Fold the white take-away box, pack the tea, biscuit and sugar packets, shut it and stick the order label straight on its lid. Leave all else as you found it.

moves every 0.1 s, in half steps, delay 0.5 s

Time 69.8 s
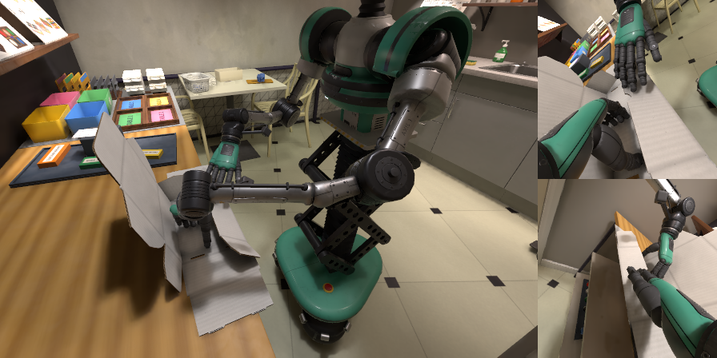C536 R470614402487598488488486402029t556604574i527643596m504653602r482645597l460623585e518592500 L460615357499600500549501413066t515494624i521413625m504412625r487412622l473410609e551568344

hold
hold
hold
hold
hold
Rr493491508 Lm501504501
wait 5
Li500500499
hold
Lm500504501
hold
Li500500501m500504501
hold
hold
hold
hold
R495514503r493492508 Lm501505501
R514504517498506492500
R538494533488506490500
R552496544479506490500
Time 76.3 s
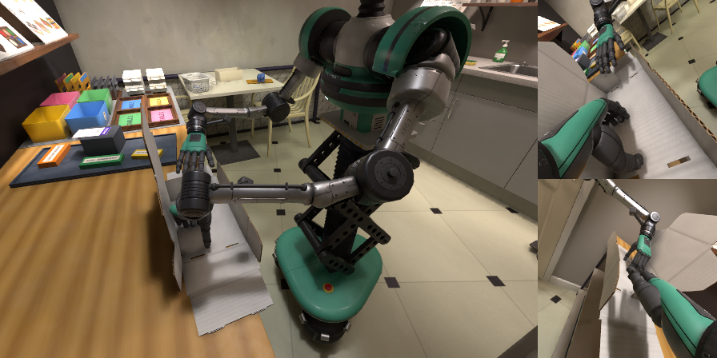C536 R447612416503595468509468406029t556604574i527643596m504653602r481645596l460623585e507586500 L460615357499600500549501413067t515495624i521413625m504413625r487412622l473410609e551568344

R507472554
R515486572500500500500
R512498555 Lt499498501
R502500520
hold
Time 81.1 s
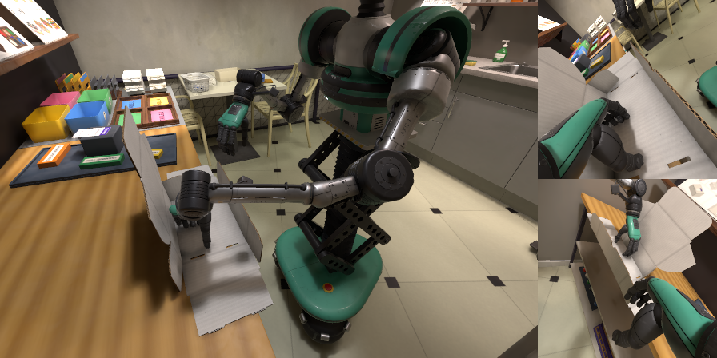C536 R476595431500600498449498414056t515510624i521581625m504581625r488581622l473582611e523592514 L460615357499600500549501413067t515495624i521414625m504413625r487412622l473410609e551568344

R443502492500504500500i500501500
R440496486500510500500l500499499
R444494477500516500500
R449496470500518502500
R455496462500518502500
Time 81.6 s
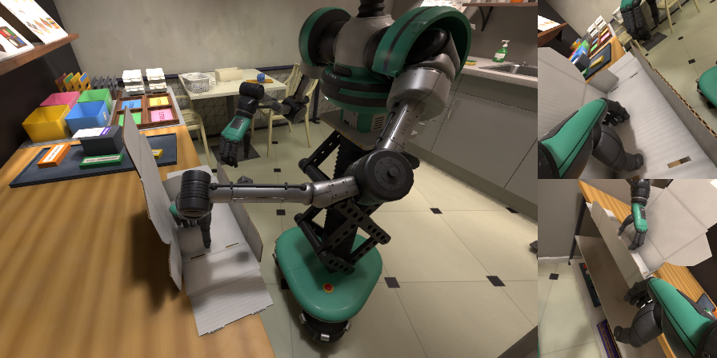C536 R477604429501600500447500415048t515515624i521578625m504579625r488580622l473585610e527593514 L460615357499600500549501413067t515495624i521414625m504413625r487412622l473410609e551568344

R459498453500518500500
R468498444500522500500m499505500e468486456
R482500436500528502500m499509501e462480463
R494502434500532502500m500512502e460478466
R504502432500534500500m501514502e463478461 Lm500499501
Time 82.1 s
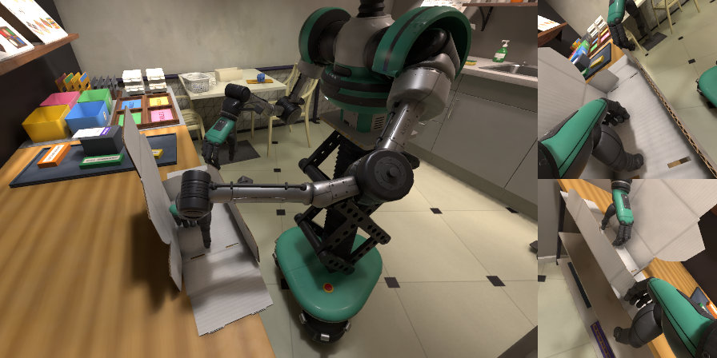C536 R463605425500600500439500421049t515514624i521579625m504578625r488580622l472582609e520592507 L460615357499600500549501413067t515495624i521414625m504413625r487412622l473410609e551568344

R510506430500532500500t500502500i501502500m501514502r500498500l500498500e469478458 Li502498501m501498501
R518508433500526500500m501515503e476480456 Li502497501m501496501
R524510440502520498500t500505500i501503501m502506502r500495500l500495500e485484458 Li503496501
R519508457502514498500i500497500m501499500 Lt502500500i503497501
R516504470500508498500t500512498i499491499m501491498r500495500l500495500 Lt504499500i501500500
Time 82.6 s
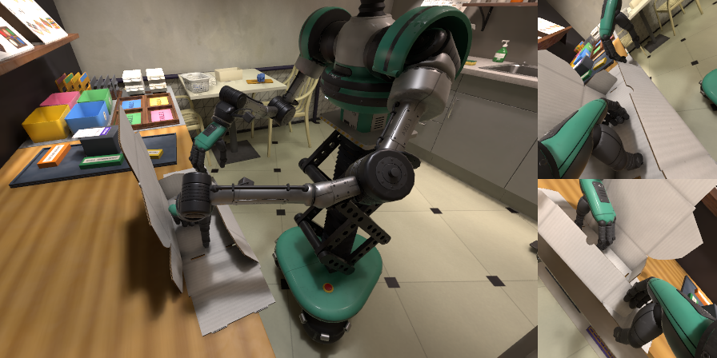C536 R457603412500600500422500438044t515514625i521575625m503570624r488580622l472582609e512588497 L460615357497600503550504413064t515494625i520415625m503415625r487412622l473410609e551568344

R514504481500504498500t502524494i499485497m500490498
R509504486t502524493i500486497m500491498r500495500l500495500 Lm500500501
R508504488t502524491i500485496m500491498 Lt504499501
R508504488502500500500t501512496i500491498m500493499r500495500l500494500 Lm499500501
R508504490t500505499m500495500 Lt505499501m499500501
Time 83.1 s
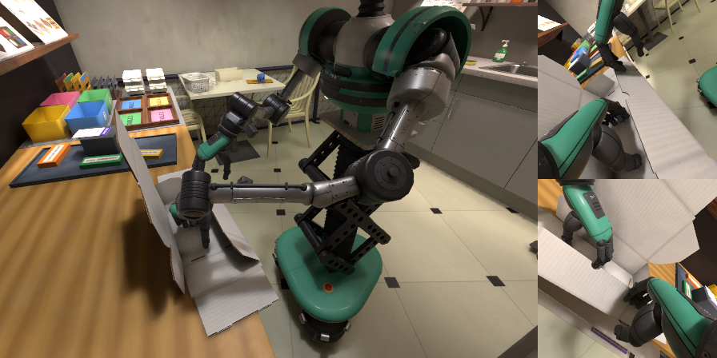C536 R462604398500600500409500458043t515518625i521575625m504577625r488576622l472578609e506584486 L460615357499600500549501413067t513494624i521412625m504412625r487412622l473410609e551568344

R506504491t498481508i500509504m500505504
Rm500508504
Rm500509503 Lt506499501m499500501
Rm500507501 Lt506498501
Rm500506501 Li501501500
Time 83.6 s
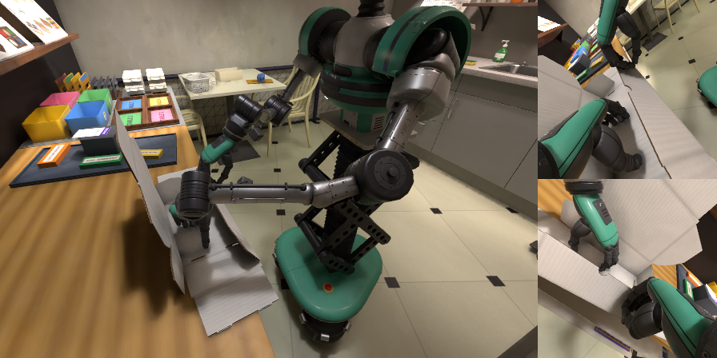C536 R466604395500600500409500460000t517547617i521557622m504561622r488569622l472571609e508584483 L460615357499600500549501413067t513494624i521412625m504412625r487412622l473410609e551568344

Lt507498501
Rt500502500i500498500m500501501r500498500l501498500
R499502496t500504499i500497499m500499500r500497500
R505502495t501509498i500494499m500497499r500494500l500495500
R509504492t501518495i500490497m500495498 Lt508498500
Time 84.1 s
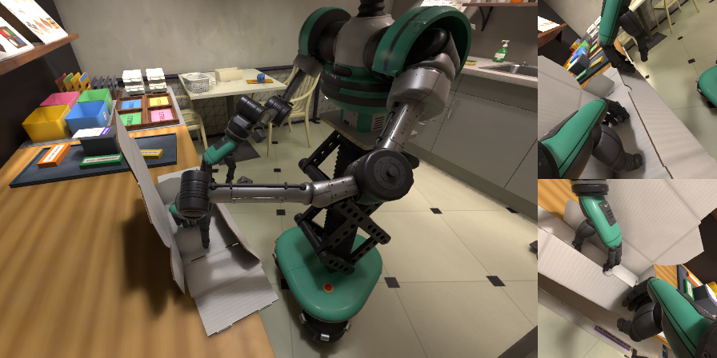C536 R467604394500600500408500460022t515529625i521565626m504566625r488567622l472568609e508584482 L460615357499600500549501413067t513494624i521413625m504413625r487412622l473410609e551567344

R509504492t503526489i500486495m500493497 Lt508497500
Rt503525489i499487495m500493498 Li500501501
Rt502515493
R494502499t502508497i499493498m500499500r500501500
R490502500t501494502i501500500m500503501r500502500l500501500 Lt509497500
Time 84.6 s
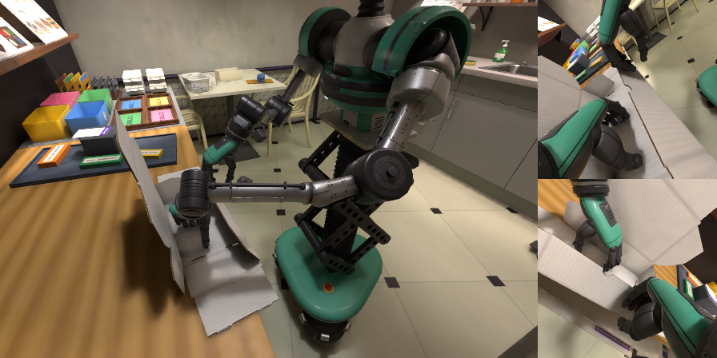C536 R467604394500600500408500460016t515532624i521562625m504565625r488564622l473566609e508584482 L460615357499600500548500412067t514494625i521413625m504413625r487412622l473410609e551567344

R488502501t500481505i501509502m500508503r500505500l500505500
R486502501t499483505i501506502m500505503r500501500l500501500 Lt509497501m498500501
R486502503t499483503i500510501m500509502r500505500l500505500
R485502505t500495501i500501500m500505501r499500500l501500500
R485502505t500493500i500505500m500510500r500505500l500506500 Li500501500m499500501
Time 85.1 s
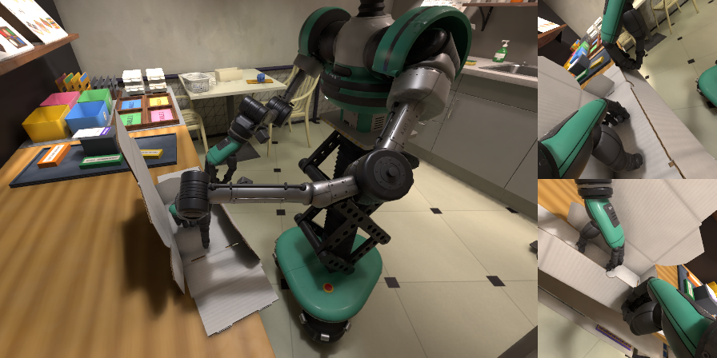C536 R469604393500600500408500460000t515549619i520557624m504557623r488561622l472563609e509585482 L460615357498600500548501412067t514494624i521412626m504412625r487412622l473410609e551567344

R485502505500498500500t500499500i500501500m500507501r500501500l500502500
R483502508t500494500i500506500m500512500r500507500l500507500
R482502510500496500500t500499501i500501500m500507501r500502500l500502500
R482502512500496498500t500493500i500506500m500512500r500507500l500506500e488496519
R483502514500496498500t500498500i500502500m500507500r500501500l500501500e482492522 Li501501499m500500501
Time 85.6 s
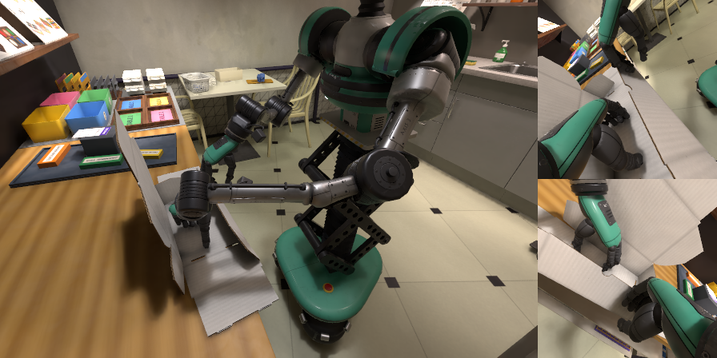C536 R466604395500600500409500460022t515528624i521566626m504564625r487566622l472567609e508584483 L460615357499600500548501412066t515494625i521413626m503413625r487412622l473410609e551567344

R480502521500492500500t501493500i500507500m499511500r500506500l500506500e483494528
R477502527502488500500t501498500i500502500m499505500r500502500l500502500e487496535 Lt509496500
R472504541502482498500t500494500i500506500m499509500r500506500l500506500
R468504550500476498500t500498500i500502500m500504500r500502500l500502500 Li499499500
R480504549496466501500t500495500i500504500m500505500r500504500l500504500
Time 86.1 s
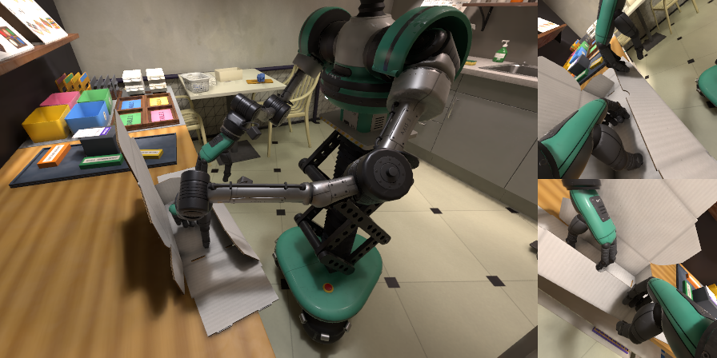C536 R463604397500600500410500457034t514523625i521570626m504574625r487571622l472573609e507584486 L460615357498600500548501412066t515494625i521413626m503413625r487412622l473410609e551567344

R495504542492456502500t500497500m500502500
R504502536491448504500t500497500i500503500m500502501r500503500l500503500
R505504534491446504500t500497500i500503500r500503500l500503500 Li500500501
R507504531489446504500
R509504531486448503500t500497500i500503500r500503500l501502500
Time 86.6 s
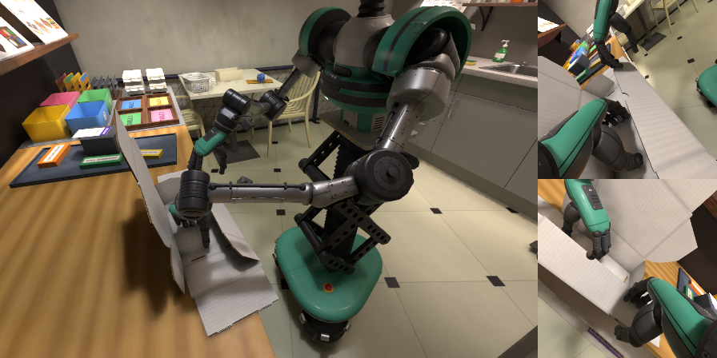C536 R457604407499600500416500445049t515516625i521578626m504584625r487578622l472580609e503583497 L460615357498600500548501412066t515494624i522414625m504412625r487412622l473410609e551567344

R511506532482450504500
R513510534478454505500t500498500i500502500m500499500r500504500l500502500 Lt508496501
R517512533474456503500t500498500i500502500r500504500l500502500
R521516530470460502500t500498500i500502500r500504500l500503500
R525520530464466502500t500497500i500503500m500501500l501501500 Lt507496500
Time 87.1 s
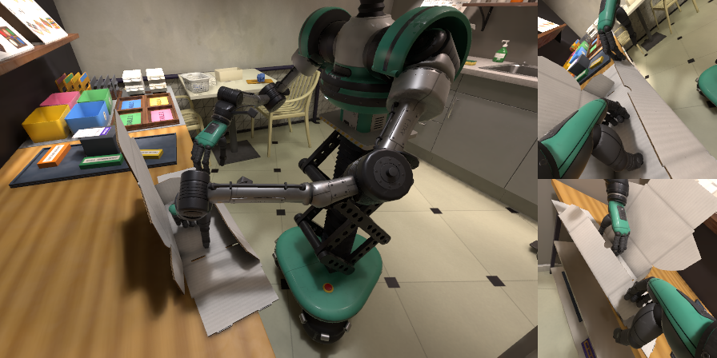C536 R458604417496600491449490415057t515512625i521582626m504586626r487582622l472584609e504580517 L460615357498600500548501412066t515494624i521413625m504412625r487412622l473410609e551567344

R529526531457472501500r500501500l500501500
R527532533453480502500t500497500i500503500m500503500r500501500l500501500 Li500499499
R524538536453490502500r500501500
R518548537453502502500t500497500i500502500m500503500r500502500l500503499
R515556540455516501500t500497500i500502500r500503500
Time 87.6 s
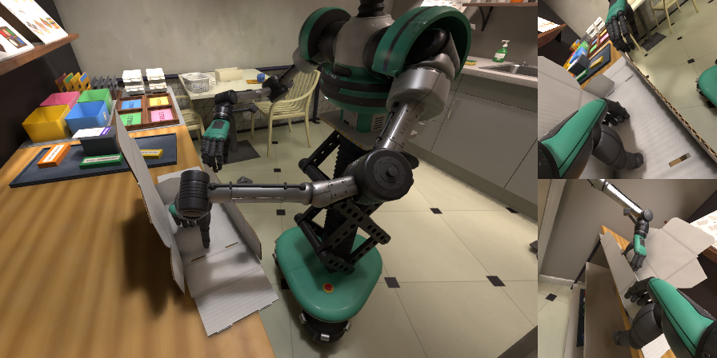C536 R463605425498595470488470405061t515509625i521585626m504586626r487587622l472588609e509575533 L460615357499600500548501412066t515494625i521413626m504412625r487412622l473410609e551567344

R504560540457526501500 Li500500501
R494562538464532502500
R478564529472536502500 Lt507495501
R462564522480540504500 Li500501500
R450562517486540503500
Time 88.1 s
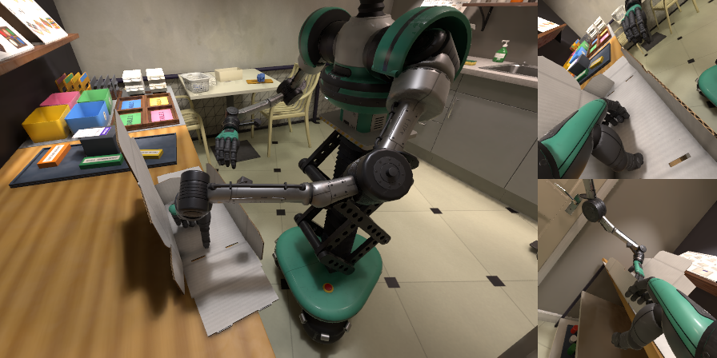C536 R469611432501579438502438421068t515506625i521588626m504589626r487589622l472590609e527582538 L460615357499600500548501412067t515494624i521412625m504412625r487412622l473410609e551567344

R448558513488540502500
R447538501492532502500
R449514490496518501500 Lt506495500i500501500
R463500488500508500500
Li500502500
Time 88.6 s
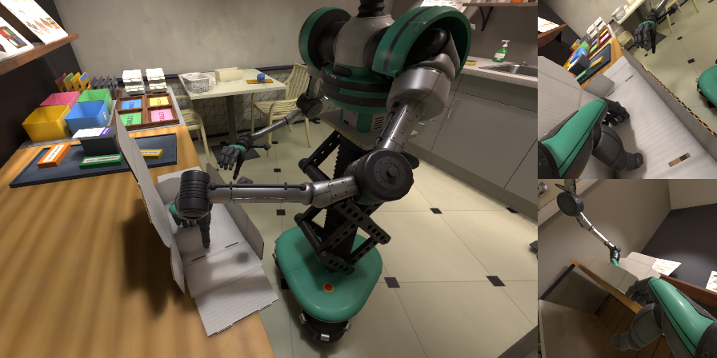C536 R465627443476553419486415449072t515503625i521590626m504590626r487591622l473591609e547593526 L460615357498600500548501412067t515494624i521412626m504412625r487412622l473410609e551567344

R497502497
hold
hold
hold
hold
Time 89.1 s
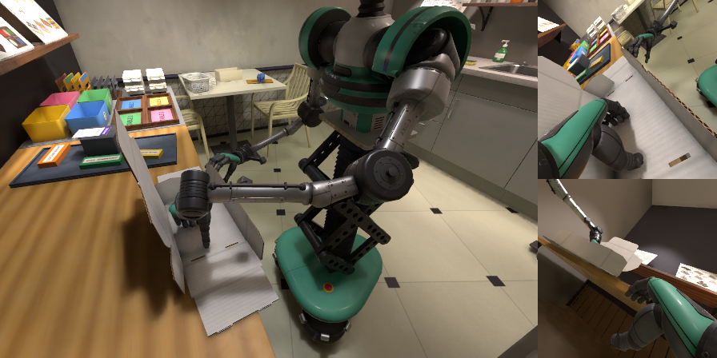C536 R452634444457547423477412459072t515503625i521590626m504590626r487591622l473591609e546597513 L460615357499600500548501412067t515494624i521412625m504413625r487412622l473410609e551567344

R500502498 Li501502500
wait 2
Lt506494501
hold
R498496500506494499500t500499500i500501500m500501500r500501500l500502499
R501486506519478494500e471482557 L507534496i499502501
R506478511531464491500t500499500i500502500m500502500l500503499e451468586 L507536496
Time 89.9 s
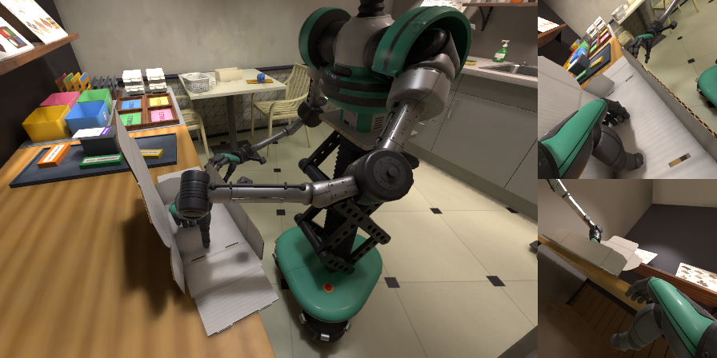C536 R452634444457547423477412459072t515503625i521590626m504590626r487591622l473591609e546597513 L460615357498600500548501412066t515494624i522413625m504412625r487412622l473410609e551568344

R509476514534460489500e439458589 L508538498
R508474510536466486500t500499500r500501500 Lt505495500
R511470504540476485500 Li499501500
R514464497544486487500t500498500i500502500m500502500r500502500l500501499 L507540496
R517460492546500486500 Lm501500501
R518458488544512487500t500498500r500502500l499502499
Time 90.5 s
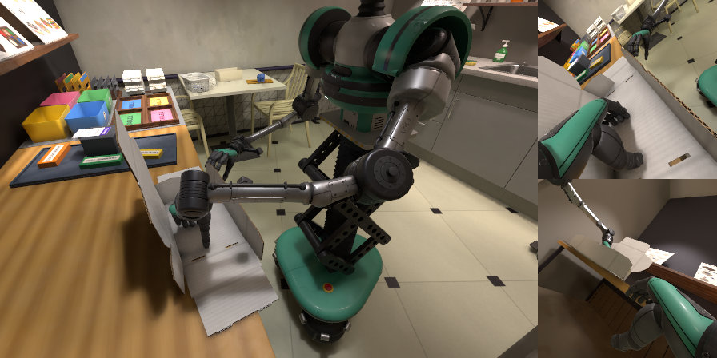C536 R454631445473560425482420442074t515502625i521592626m504591626r487592622l473592608e541593523 L460615357498600500548501412066t515494625i521413626m504412625r487412622l473410609e551567344

R521462483539518490500
R520466479533522491500t500498500i500502500m500502500r500502500l499505498e464452524 Li499501499
R521472473525528493500e492496500
R522478467520536496500 Lm500501501
R522488461512544499500r500501500
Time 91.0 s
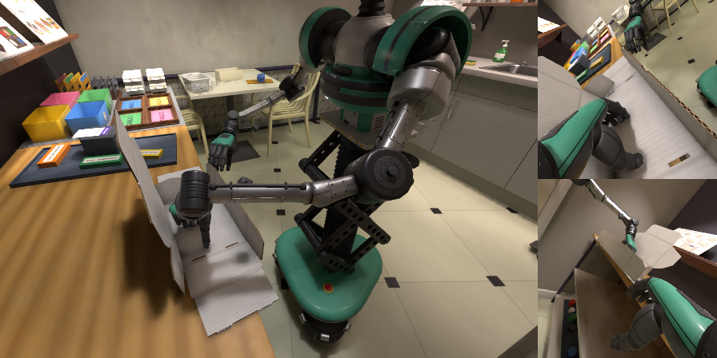C536 R460623446491587451482450415078t515500625i521594626m504594626r487594622l473592608e527578543 L460615357498600500548501412066t515494624i521413626m504412625r487412622l473410609e551567345

R523496456503550503500t500499500i500501500m500501500r500501500l500503499 Li500499501
R521504453493552508500
R518510451488552511500m500502500r500501500
R512518450485548515500 Lt505494500
R502524451481542525500 Li501499500
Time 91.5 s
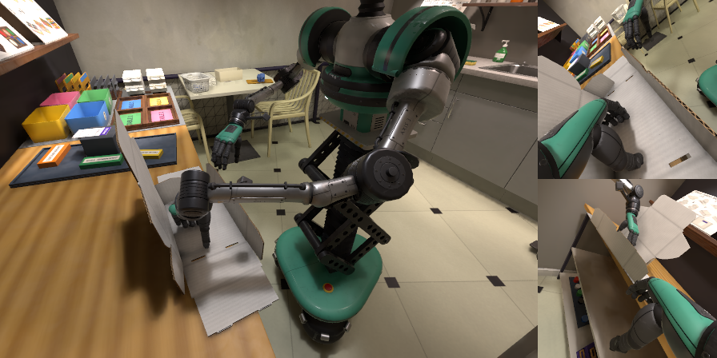C536 R467615441488596476458473413083t515498625i521596626m504595626r487596622l473595607e521570548 L460615357498600500548500413066t515494624i520414625m504413625r487412622l473410609e551567344

R490532453478534531500
R482536455477528536500e625516384 Li501498500
R479532459482518530500e587506398 Lt504494501
R477522470e520504449
R470510484498500502500t500502501e463508500
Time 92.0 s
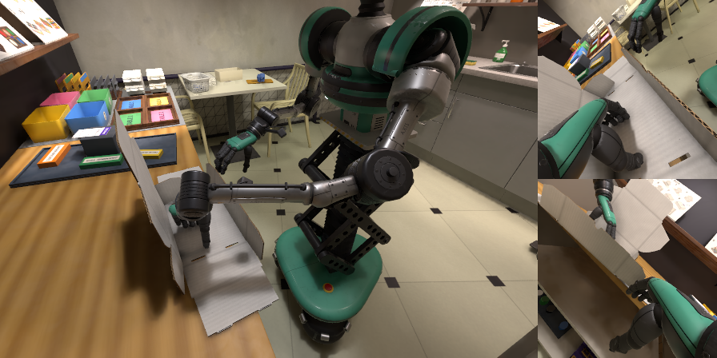C536 R470616430469592475429460442085t515497625i521597626m504597626r487597622l473598606e544591530 L460615357498600500548501413066t515494624i520414626m504412625r487412622l473410609e551567344

R463504491502496498500t501507501i499498500m500499500e434508526
R463502491503494495500t501500500i500501500m500501500r500499500l500499500e427506530 Lm499503501
R465498489505492493500t500506500i500498500m500499499e426502526 Li501498500
R468494486506492491500t500515501i500493501m500495500r500497500l500498501e425498522
R472490483509492486500t501529499i499487501m500491500 Lt504495501
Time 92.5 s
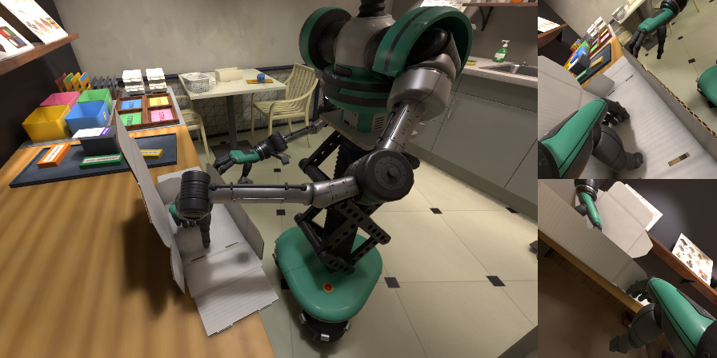C536 R465621420445578470432437462085t515497625i521597626m504598626r487597622l473598606e566595506 L460615357498600500549501413066t515493624i521413625m504411625r487412622l473410609e551567344

R475488479511492483500t501527497i499487500m500491500r500496500l500497502
R477484478512492481500r500495500l500496502
R481482477514492481500t499484500i501502499m500495500r500490500l500492502 Li501498500
R482480475516492478500t499474501i501510498m500502500r500497500l500498501
R487484478513494483500i501510499
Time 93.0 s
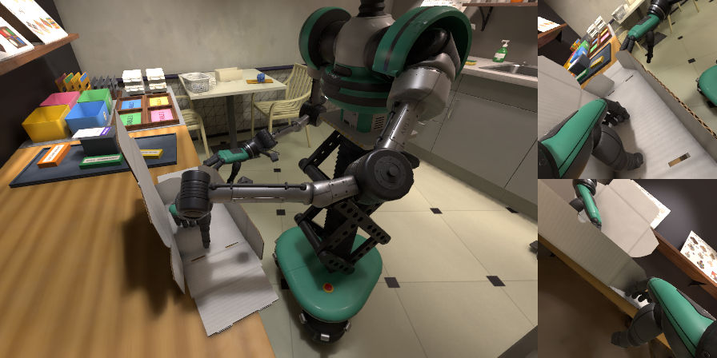C536 R457620418451582469431442456067t515510626i521589627m504594625r487595622l473596606e548597513 L460615357498600500549501413066t515493624i521413625m504412625r487412622l473410609e551567344

R491490488i501509499
hold
Rt500499500i500504500
Ri500503500
Ri500502500
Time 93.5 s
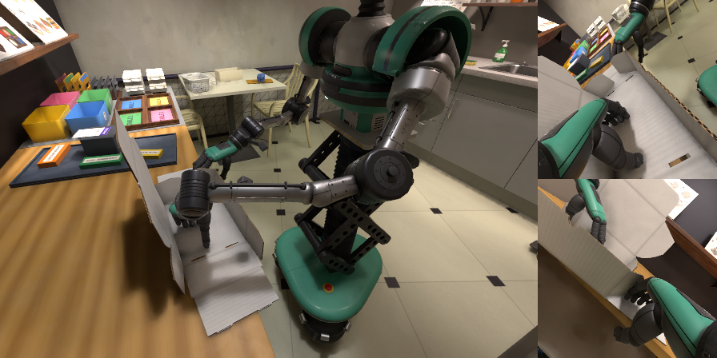C536 R453615413467592477426460446060t515511625i521584625m504586625r487587622l472590609e529594512 L460615357499600500549500413066t515494625i521413625m504412625r487412622l473410609e551567344

Lt504494500
R495504495i501500500
Li501497500
Ri500499500
hold
Ri500499500
Li500498500
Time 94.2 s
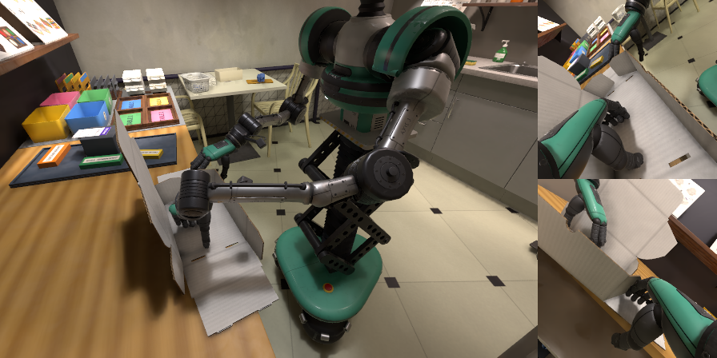C536 R453614413469592477426462445070t515505624i521591625m504588625r487589622l473591609e526593511 L460615357498600500548500413066t515494625i521413625m504412625r487412622l473410609e551567344

R497502495502500498500t500503500i500497500m500498500r500498500l500498501 Lm499503501
R497492486505498493500t500504500i500498500m500499500
R497482478508494488500t501512500i500494500m500496500r500495500l500496500 Li500499500m499503502
R496476472510494488500t501524498i500488500m500493500 Lt504494500
R496478472510498488500t501526496i500486499m500491499r500495500l500496500
R500478469510502488500t501524494i500485498m500489498
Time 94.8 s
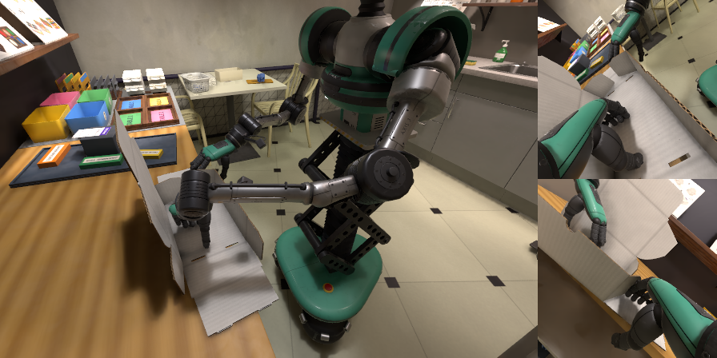C536 R453614413469592477426462445069t515505624i521589625m504588625r487589622l473591609e526593511 L460615357498600500548501413067t515494624i522412625m504412625r487412622l473410609e551567344

R501480467511504485500t499488501i501503500m500498500r500496500l500496500e469490451
R504480460516510480500i501509501e451478443 Lm500503502
R507482456519516475500t499483503i501509501m500501501r500496500l500496500e437464436
R507484458517518476500t500495501i501504501e444460436 Lt504493501
R511490463514516479500t500502500i500499500m500498500l500498500e458464446
